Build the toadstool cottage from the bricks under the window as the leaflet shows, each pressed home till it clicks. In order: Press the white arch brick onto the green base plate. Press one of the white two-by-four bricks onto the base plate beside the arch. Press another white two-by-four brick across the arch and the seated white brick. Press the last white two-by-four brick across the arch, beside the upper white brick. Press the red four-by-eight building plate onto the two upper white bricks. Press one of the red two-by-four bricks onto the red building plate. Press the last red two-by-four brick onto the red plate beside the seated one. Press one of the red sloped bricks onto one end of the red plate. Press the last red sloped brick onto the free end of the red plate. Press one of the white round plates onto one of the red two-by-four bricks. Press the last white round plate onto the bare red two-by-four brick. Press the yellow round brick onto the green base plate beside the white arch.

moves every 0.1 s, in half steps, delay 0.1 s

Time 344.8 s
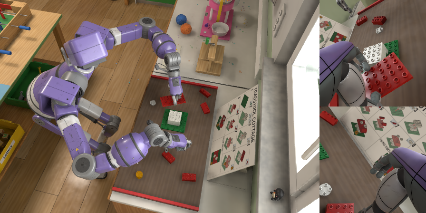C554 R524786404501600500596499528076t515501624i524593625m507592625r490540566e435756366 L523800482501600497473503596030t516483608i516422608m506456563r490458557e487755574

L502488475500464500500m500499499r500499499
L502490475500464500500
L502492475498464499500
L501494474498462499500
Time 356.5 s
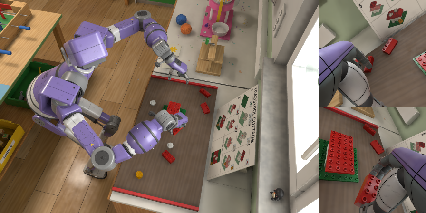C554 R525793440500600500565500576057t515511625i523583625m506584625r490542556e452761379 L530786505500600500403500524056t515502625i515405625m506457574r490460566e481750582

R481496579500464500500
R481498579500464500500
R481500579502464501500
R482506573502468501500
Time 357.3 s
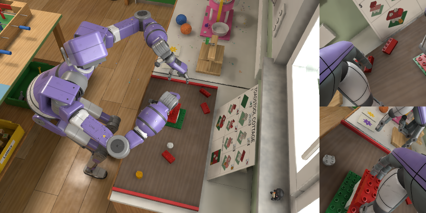C554 R518795467500600500527500596057t515511625i523583625m506584625r490542556e463764393 L530786505500600500403500524056t515502625i515405625m506457574r490460566e481750582

hold
hold
hold
R504504498500498500500
R504508498498498499500
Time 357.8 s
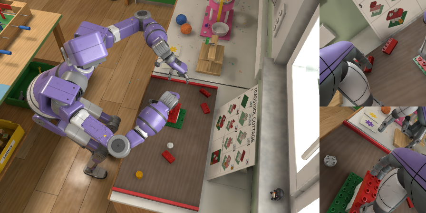C554 R518796467500600500527500596057t515511625i523583625m506584625r490542556e463764393 L530786505500600500403500524056t515502625i515405625m506457574r490460566e481750582

R501508498
R500506500
R500504500
R500504500
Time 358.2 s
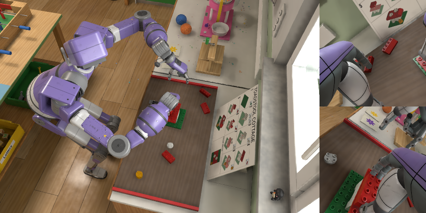C554 R518797467500600500526500596057t515511625i523583625m506584625r490542556e463765393 L530786505500600500403500524056t515502625i515405625m506457574r490460566e481750582

hold
R502502501
R500502500
R498502499
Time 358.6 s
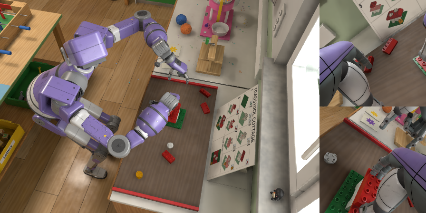C554 R518798467500600500526500597057t515511625i523583625m506583625r490542556e463765393 L530786505500600500403500524056t515502625i515405625m506457574r490460566e481750582

R499502497
R501504496
R501510498
R500518500e498502496
R500522500
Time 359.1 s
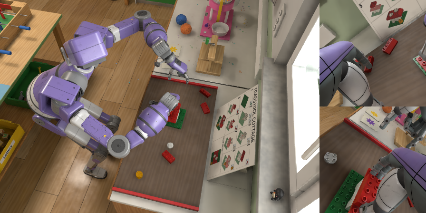C554 R518798467501600500526500597057t515511625i523583625m506583625r490542556e463765393 L530786505500600500403500524056t515502625i515405625m506457574r490460566e481750582

R500526500t502541489r500501500
R500532500494500501500t503542489i499479497
R500532500493500503500
R499530497502500501500
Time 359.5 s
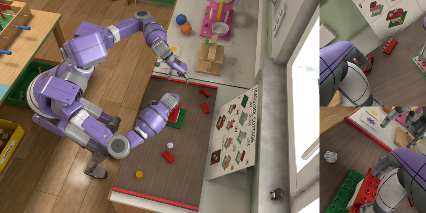C554 R518799467501600499526501596057t515511624i523583625m506583625r490543556e463764393 L530786505500600500403500524056t515502625i515405625m506457574r490460566e481750582

R501528496508500498500
R499520497504500501500
R501510498495500504500
R501506498
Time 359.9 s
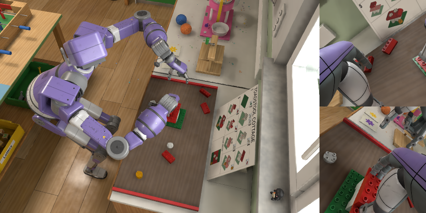C554 R518799467502600501526498596057t515511624i523583625m506583625r490543556e463765393 L530786505500600500403500524056t515502625i515405625m506457574r490460566e481750582

R499502497
R499502497
hold
hold
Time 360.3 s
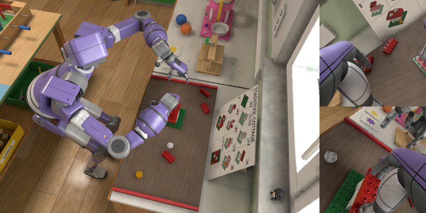C554 R518799467501600500526499596057t515511625i523583625m506583625r490543556e463765393 L530786505500600500403500524057t515502625i515405625m506457574r490460566e481750582

Li500499500m500500501
Lt500502500i502497500m499499512
Lt500506500i505493500m498487534
Lt500508499i507492499m499456547
Lt500507498i506494499m501443535
Lm502456514
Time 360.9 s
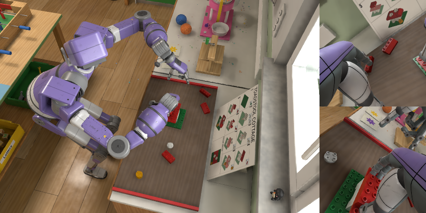C554 R518799467501600500526499596057t515511625i523583625m506583625r490543556e463765392 L530786505500600500403500524081t515509624i521397625m504429620r490460566e481750582

Lm501477501
hold
hold
hold
